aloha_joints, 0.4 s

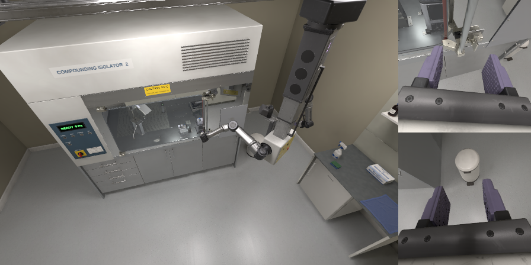R joints -3 143 -120 140 -93 -75 8, 37 -562 232, 75 -33 -58, -40 -92 -1, 50. L joints 106 -10 123 79 125 97 -122, 680 317 236, 56 -71 -42, -78 -62 0, 60. Torso joints 359. Base. Camera -398 1412 1722, 53 -49 -69, -69 -72 -2
[1.851, -0.172, 2.142, 1.376, 2.184, 1.686, -2.121, 0.63, -0.049, 2.496, -2.091, 2.441, -1.631, -1.309, 0.146, 0.53, 0.359, 0.000, 0.000, 0.000]

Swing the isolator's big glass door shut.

[1.852, -0.173, 2.132, 1.382, 2.171, 1.685, -2.118, 0.63, -0.049, 2.496, -2.091, 2.441, -1.631, -1.309, 0.146, 0.53, 0.359, 0.000, 0.000, 0.000]
